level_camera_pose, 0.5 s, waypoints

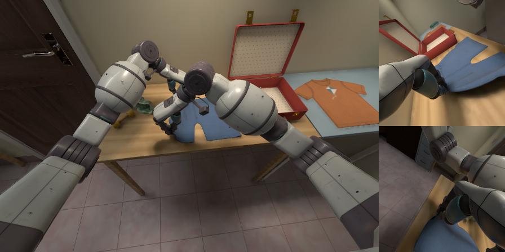R -79 514 356, 1 100 0, -99 1 -11, 0, tips 19 49 153, 31 63 155, 4 61 154. L -44 539 576, 5 100 -1, -99 5 -12, 0, tips 21 -46 154, 30 -64 155, 5 -61 154. Base. Head -6 54. Camera 599, 0 81 59, 100 0 0
R480628339501600500401501489000t500500500i500500500m500500500 L489635394505600499401505488000t500500500i500500500m500500500 B500500500 E500500

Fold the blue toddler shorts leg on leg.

R487623340502600500401502489000t507536484i497475488m503489494 L493631395506600500401506488000t504461482i499527487m502510494
